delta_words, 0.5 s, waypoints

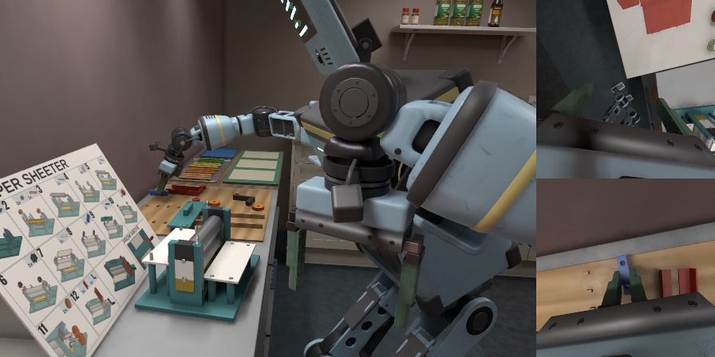R -379 428 1307, -40 92 2, 3 -1 100, 15. L 93 232 362, 0 100 0, -85 1 52, 110. Base. Camera 471, 1 27 96, 100 -3 0

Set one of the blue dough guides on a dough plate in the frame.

R right 33 up 48 near 78 tipaway 9 ccw 28 tipright 8 close 5 L right 0 B500500500
